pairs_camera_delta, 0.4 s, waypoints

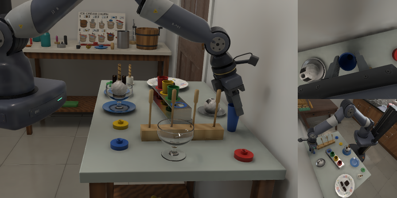R 268 29 919, 35 86 37, 14 34 -93, 40. Camera 395, 4 -94 -33

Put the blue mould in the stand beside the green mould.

position x=-9 y=-26 z=-6 rotation rx=-0.3 ry=+3.0 rz=+0.6 grip=-6
